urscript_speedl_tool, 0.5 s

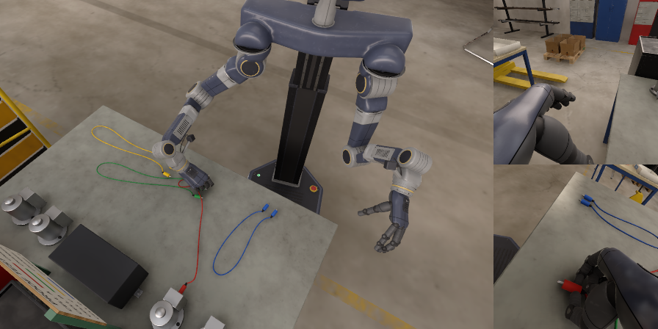R -162 1022 614, 15 97 19, 79 0 -61, 1, tips 17 35 105, 20 57 107, 6 44 71, -10 40 63, -21 39 57. L 374 801 321, -60 77 -21, -16 14 98, 96, tips 15 12 123, 21 -106 124, 4 -106 125, -13 -107 122, -28 -104 102. Base. Camera 1838, 1 82 57, 100 -1 0

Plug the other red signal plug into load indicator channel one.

speedl(in_tool([-0.003, 0.014, -0.088, -0.08, 0.01, 0.46]), a=5) # right
rq_move(255) # right
set_thumb([0.001, 0.002, -0.001]) # right
set_index([0.000, 0.000, 0.000]) # right
set_middle([0.000, 0.000, -0.008]) # right
set_ring([0.000, 0.001, -0.007]) # right
set_little([-0.001, 0.001, -0.006]) # right
speedl(in_tool([0.000, 0.000, 0.000, 0.00, 0.00, 0.00]), a=5) # left
rq_move(0) # left
set_thumb([0.000, 0.000, 0.000]) # left
set_index([0.000, 0.000, 0.000]) # left
set_middle([0.000, 0.000, 0.000]) # left
set_ring([0.000, 0.000, 0.000]) # left
set_little([0.000, 0.000, 0.000]) # left
set_base([0.000, 0.000, 0.000])
